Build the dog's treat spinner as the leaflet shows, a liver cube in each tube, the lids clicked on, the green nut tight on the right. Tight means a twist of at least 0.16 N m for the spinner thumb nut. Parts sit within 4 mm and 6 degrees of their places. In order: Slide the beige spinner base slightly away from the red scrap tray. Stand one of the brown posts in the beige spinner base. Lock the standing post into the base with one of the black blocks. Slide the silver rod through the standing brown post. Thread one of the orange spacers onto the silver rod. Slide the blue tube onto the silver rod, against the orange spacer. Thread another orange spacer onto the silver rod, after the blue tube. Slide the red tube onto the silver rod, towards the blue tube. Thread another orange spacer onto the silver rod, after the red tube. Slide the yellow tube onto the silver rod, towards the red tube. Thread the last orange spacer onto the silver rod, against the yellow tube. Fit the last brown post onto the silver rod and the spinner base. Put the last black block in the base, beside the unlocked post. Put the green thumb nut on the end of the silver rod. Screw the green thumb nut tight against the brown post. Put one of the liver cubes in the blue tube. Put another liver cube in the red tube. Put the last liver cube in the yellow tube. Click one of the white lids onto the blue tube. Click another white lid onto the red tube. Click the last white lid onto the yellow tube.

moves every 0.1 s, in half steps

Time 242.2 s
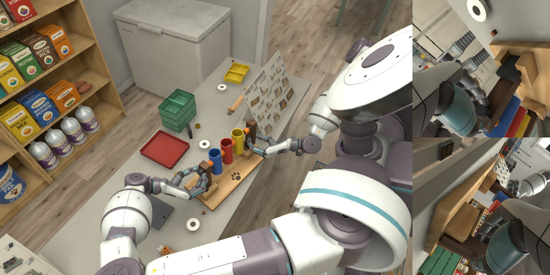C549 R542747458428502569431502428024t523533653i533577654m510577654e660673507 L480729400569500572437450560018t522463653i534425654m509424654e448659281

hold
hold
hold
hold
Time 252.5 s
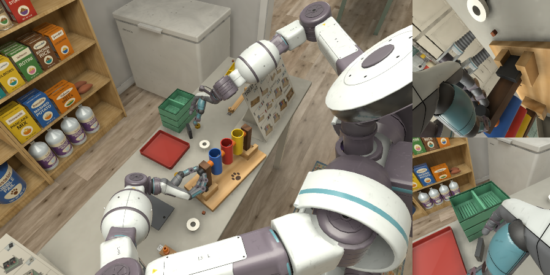C549 R472735486455584469472520594050t522510653i522606655m508554593e604638516 L480729400569500572437450560018t521464653i534426655m509425654e448659281

R468550528547488470500e391490477
R472550520539490473500
R478538514529492479500 Lt502478493i498510496
R490526506517496487500 Lt502480494i498509497
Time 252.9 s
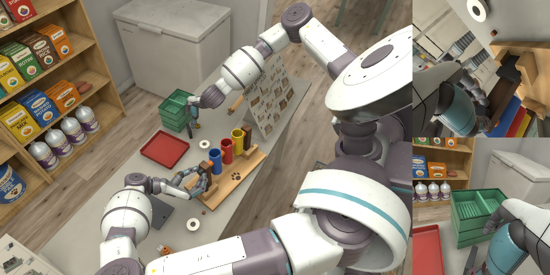C549 R467744492472595489467501594050t522510653i522606655m508554593e585636511 L480729400569500572437450560018t521464653i534427654m509425654e448659281

hold
hold
hold
hold
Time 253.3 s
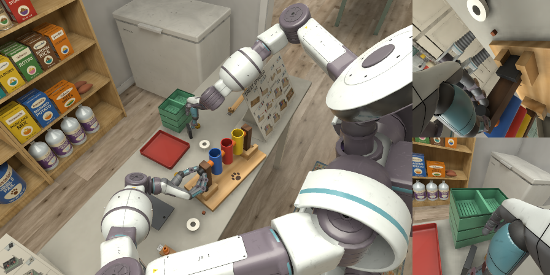C549 R467745492473596491467500594050t522510653i522606655m508554593e583636511 L480729400569500572437450560018t522464653i533426654m509425654e448659281

L500500500
R499500498
R499502498
hold
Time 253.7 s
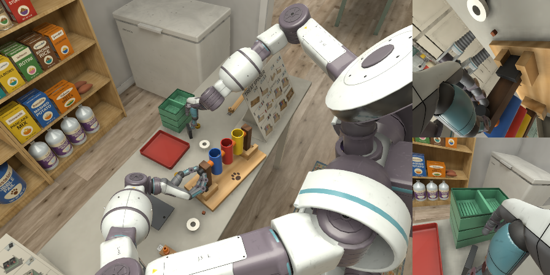C549 R467745492473596491467500594050t522510653i522606655m508554593e583636511 L480729400569500572437450560018t522464653i533426654m509425654e448659281

hold
hold
R494516499
R491532496
R488546496
